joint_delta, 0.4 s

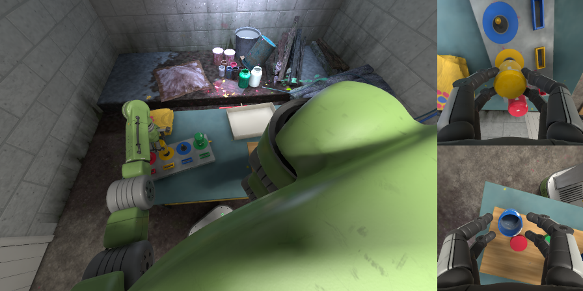R joints 99 0 54 49 36 -132 -127, -42 -641 107, -20 6 -98, 29 96 0, 57, tips 19 -37 146, 18 36 146, -18 36 146, -18 -36 146. L joints -24 22 46 30 43 -123 35, 574 -24 135, 0 0 -100, -85 52 0, 35, tips 19 25 146, 18 -26 146, -18 -26 146, -18 26 146. Torso joints 791. Base. Head -37 60. Camera 84 -42 800, 39 -30 -87, -60 -80 0

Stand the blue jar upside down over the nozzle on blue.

R499510442502454576462501t500500500i500500500m500500500r500500500 L499505444506460570460485t499488497i501518495m501517495r501482494 B500500500
